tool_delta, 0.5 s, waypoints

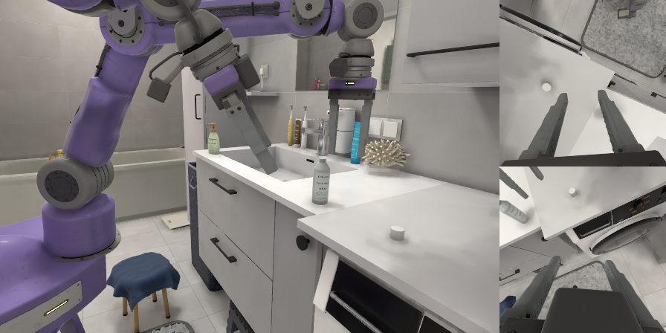R 25 82 429, 48 84 26, 5 27 -96, 68. L 196 104 583, 0 100 0, -85 0 52, 46. Camera 283, 0 24 97, 100 -1 0

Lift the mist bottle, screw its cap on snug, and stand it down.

R511433605513535464500 L485442574500500396500
